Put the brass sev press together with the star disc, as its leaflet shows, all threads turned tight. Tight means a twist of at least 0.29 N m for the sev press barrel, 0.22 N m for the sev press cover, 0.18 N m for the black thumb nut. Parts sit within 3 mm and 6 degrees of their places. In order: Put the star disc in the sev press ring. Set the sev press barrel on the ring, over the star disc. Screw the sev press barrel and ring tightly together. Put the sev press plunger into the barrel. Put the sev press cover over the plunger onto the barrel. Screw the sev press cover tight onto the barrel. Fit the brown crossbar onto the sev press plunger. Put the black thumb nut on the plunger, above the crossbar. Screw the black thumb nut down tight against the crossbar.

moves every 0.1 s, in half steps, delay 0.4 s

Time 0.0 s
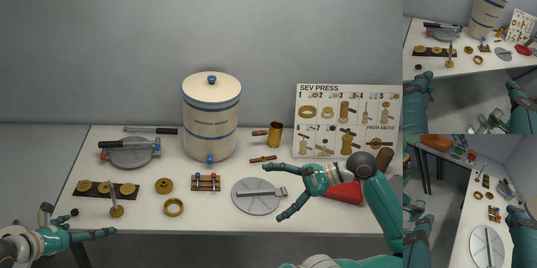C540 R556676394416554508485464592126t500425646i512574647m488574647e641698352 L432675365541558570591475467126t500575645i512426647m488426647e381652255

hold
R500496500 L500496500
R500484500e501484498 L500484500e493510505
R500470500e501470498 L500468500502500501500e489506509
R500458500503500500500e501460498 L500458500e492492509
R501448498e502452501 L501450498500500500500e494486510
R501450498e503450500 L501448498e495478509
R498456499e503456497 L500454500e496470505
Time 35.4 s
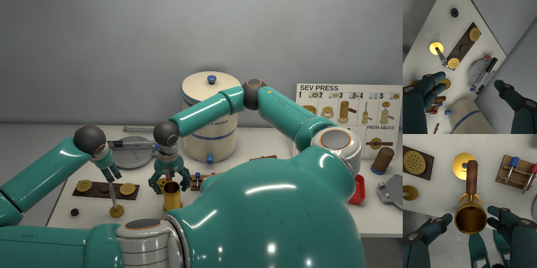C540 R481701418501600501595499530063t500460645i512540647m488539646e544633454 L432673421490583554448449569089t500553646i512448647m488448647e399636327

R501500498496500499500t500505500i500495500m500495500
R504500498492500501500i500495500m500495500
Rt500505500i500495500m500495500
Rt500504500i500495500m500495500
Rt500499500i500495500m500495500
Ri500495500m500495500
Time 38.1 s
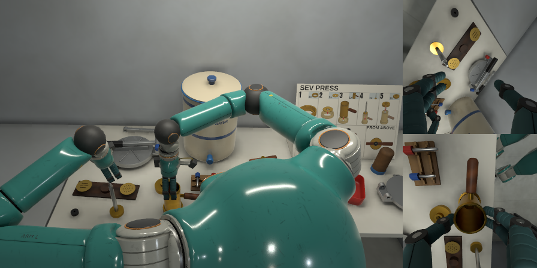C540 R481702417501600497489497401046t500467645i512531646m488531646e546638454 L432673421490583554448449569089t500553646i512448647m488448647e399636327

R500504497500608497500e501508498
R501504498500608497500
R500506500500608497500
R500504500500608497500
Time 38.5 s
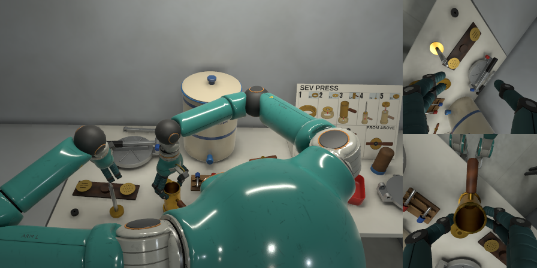C540 R482702418500600498420499440046t500467645i512531646m488531646e547640454 L432673421490583554448449569089t500553646i512448647m488448647e399636327

R500504500500606497500
R500506500500606497500e501510498
R500506500501608498500
R502504501500608497500
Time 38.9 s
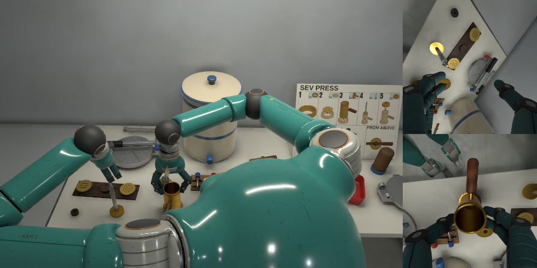C540 R482702417500600497401501516046t500467645i512531646m488531646e547643454 L432673421490583554449449569089t500553646i512448647m488448647e399636327

R502506501500608497500
R502506501500606497500
R502506501500606497500
R502506501498608499500e503514497
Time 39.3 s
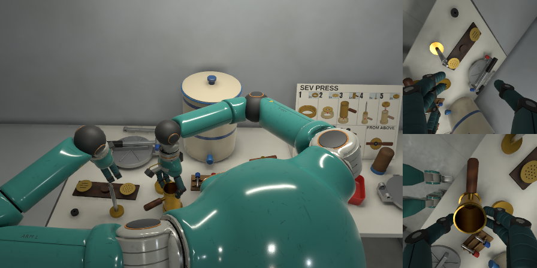C540 R481702417500600498443502582046t500467645i512531646m488531646e547645454 L432673421490583554449449569089t500553646i512448647m488448647e399636327

R502506501498602499500
R502504501498564499500
hold
hold
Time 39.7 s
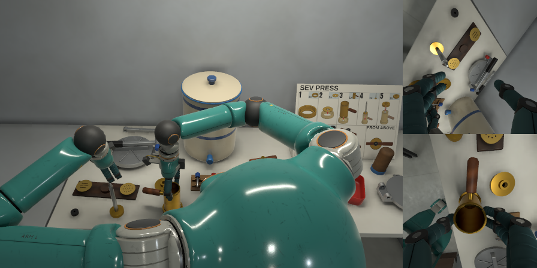C540 R481702417500600498520502598046t500467645i512531646m488531646e547649452 L432673421490583554448449569089t500553646i512448647m488448647e399636327

R503504500500500500500
hold
hold
R502504501498496499500t500526492i500480494m500479494
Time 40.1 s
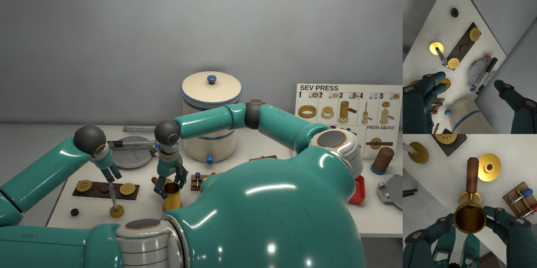C540 R481702417500600497563502577046t500467645i512531646m488531646e547651452 L432673421490583554448449569089t500553646i512448647m488448647e399636327

R502504501498492499500t500509499i500493499m500493499
R502502501500486500500t500499500i500501500m500501500
R503500503499480502500t500498500i500502500m500502500
R502500501499466502500t500498500i500503500m500503500
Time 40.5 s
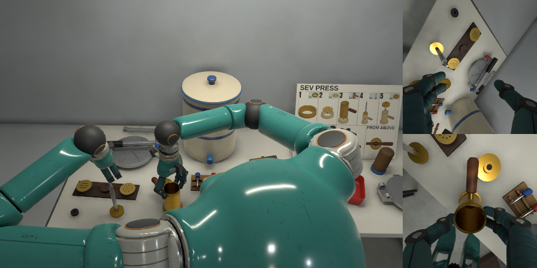C540 R481702417500600498563501577046t500467645i512531646m488531646e547651452 L432673421490583554448449569089t500553646i512448647m488448647e399636327

R502500501500448500500t500497500i500504500m500504500
R500500500500422500500t500494500i500507500m500507500
R500500500499402502500t500493500
R500500500499392502500t500497500
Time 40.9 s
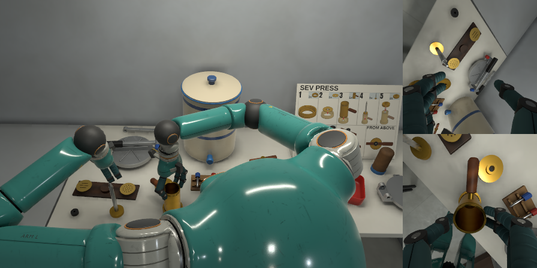C540 R481702417501600497556502583051t500464645i512533646m488532647e547650452 L432673421490583554448449569089t500553646i512448647m488448647e399636327

R500500500499390502500
R500500500499390502500t500501500e500480506
R500500500499390502500
R500500500499390502500
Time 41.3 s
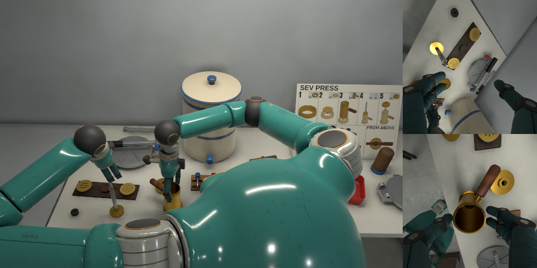C540 R482702417501600498504502600062t500459645i512538646m488538647e547648453 L432673421490583554449449569089t500553646i512448647m488448647e399636327

R500500500499392502500
R500500500499392502500
R500500500499390502500
R500500500499390502500
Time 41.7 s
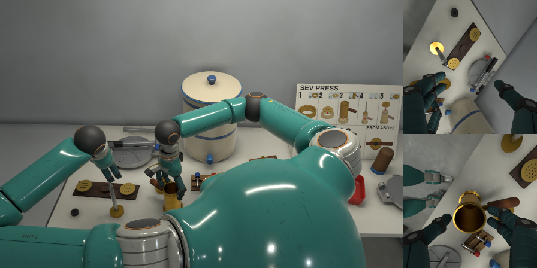C540 R482702417501600497428502570064t500458645i512540646m488539647e547644454 L432673421490583554448449569089t500553646i512448647m488448647e399636327

R500500500499390502500
R500500500499390502500e499484502
R500500500500390503500
R500500500500392503500
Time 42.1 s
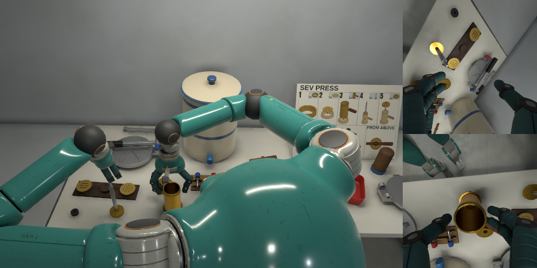C540 R482702417501600497400501495064t500458645i512540646m488539647e547642454 L432673421490583554449449569089t500553646i512448647m488448647e399636327

R500500500499390502500
R499500502499390502500
R499500502500390500500
R500500500502392501500
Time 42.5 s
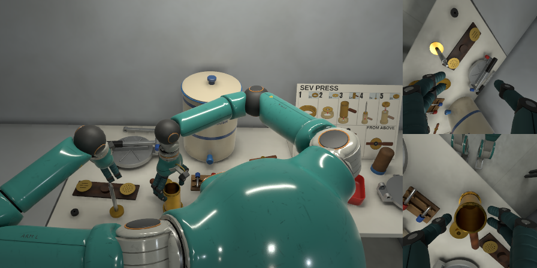C540 R482702417500600497437498423064t500458645i512540646m488539647e547639454 L432673421490583554449449569089t500553646i512448647m488448647e399636327

R500500500500390503500
R500500500499390502500e499488502
R500500500499392502500
R500500500499390502500
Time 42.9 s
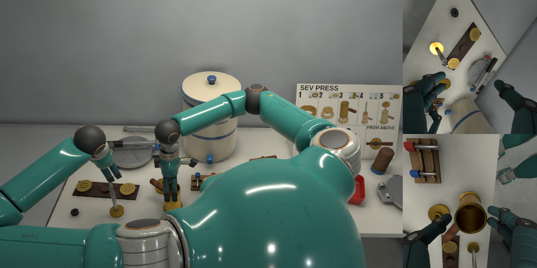C540 R482702417501600497514497401064t500458645i512540646m488539647e546638454 L432673421490583554448449569089t500553646i512448647m488448647e399636327

R501500498499390502500
R500500500500392503500
R500500500500398503500
R500500500500436500500
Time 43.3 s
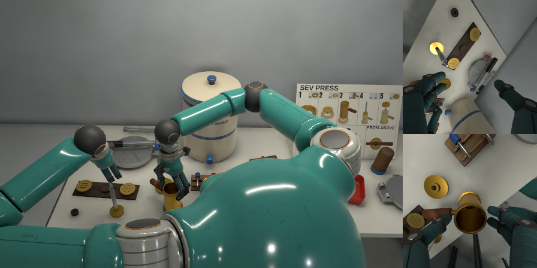C540 R481702417501600497582498444064t500458645i512540646m488539647e546636455 L432673421490583554448449569089t500553646i512448647m488448647e399636327

hold
hold
R500500500500500500500
hold
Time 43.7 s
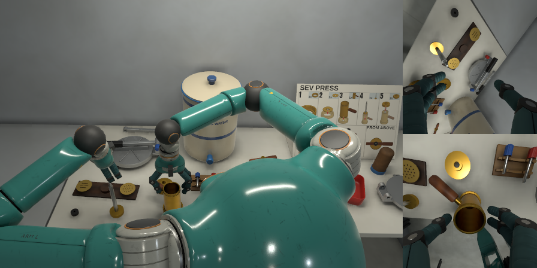C540 R482702417500600497598500521064t500458645i512540646m488539647e546635455 L432673421490583554449449569089t500553646i512448647m488448647e399636327

Rt500504500i500496500m500496500
Rt500505500i500495500m500495500
Rt500505500i500495500m500495500
Rt500505500i500495500m500495500
Rt500505500i500495500m500495500
Rt500500501i500495500m500495500
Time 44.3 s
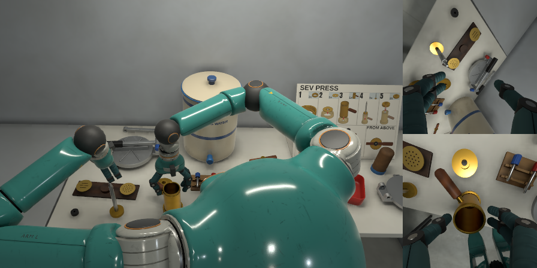C540 R482702417501600497595500530063t500459645i512539646m488539647e546635455 L432673421490583554449449569089t500553646i512448647m488448647e399636327

Rt500499500i500495500m500495500
Rt500501500i500499500m500499500
Rt500515497i500492498m500491498
Rt500528492i500483495m500482495
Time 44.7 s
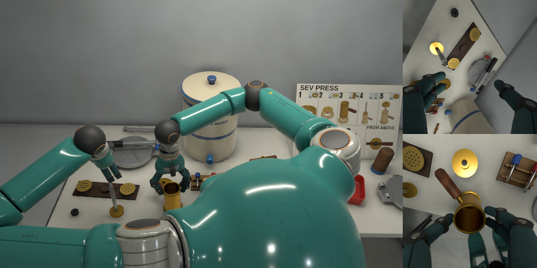C540 R482702417501600497595500530052t500464645i512533646m488533647e546635455 L432673421490583554448449569089t500553646i512448647m488448647e399636327

R498500499500502500500t500535487i500475492m500474492
R500502500500516500500
R500504500500532500500t500534487i500474492m500473491e500496500
R500504500500556500500
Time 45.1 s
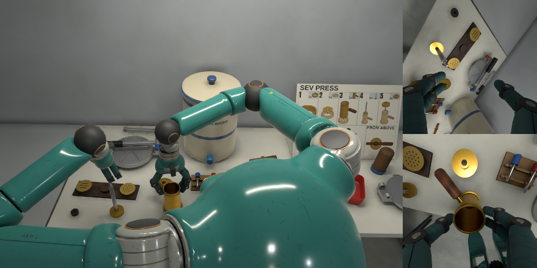C540 R482702417501600497595500530049t500465645i512530646m488531647e546635455 L432673421490583554448449569089t500553646i512448647m488448647e399636327

R500504500501576498500t500533488
R500504500501592498500
R500504500500602500500
R500504500500608500500
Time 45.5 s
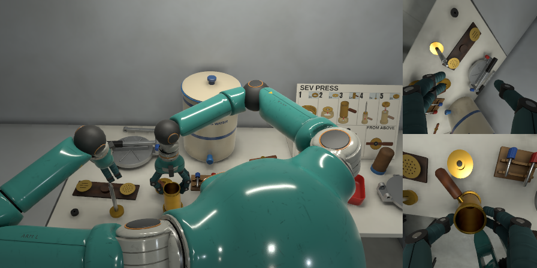C540 R481702417501600497599500513047t500467645i512530646m488531646e546635455 L432673421490583554449449569089t500553646i512448647m488448647e399636327

R500504500500608497500
R500504500500608497500e500504500
R500504500501608498500
R500504500501608498500
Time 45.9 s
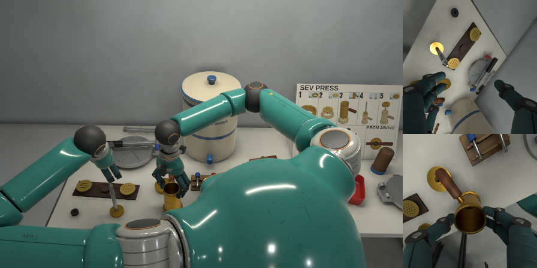C540 R482702417500600497584498446047t500467645i512530646m488531646e546636455 L432673421490583554449449569089t500553646i512448647m488448647e399636327

R499504502500608497500
R499504502500608497500
R500504503501608498500
R502504501501608498500e503508500
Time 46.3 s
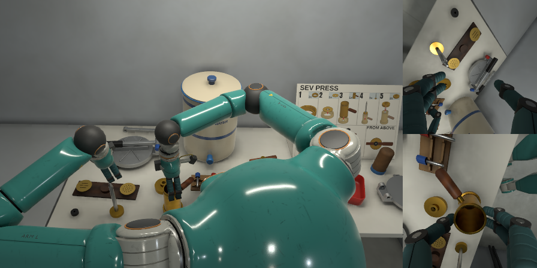C540 R482702417501600497519497402047t500467645i512530646m488531646e546637455 L432673421490583554448449569089t500553646i512448647m488448647e399636327

R502504501501610498500
R502504501500608497500
R502504501500608497500
R502504501501608498500e501510498
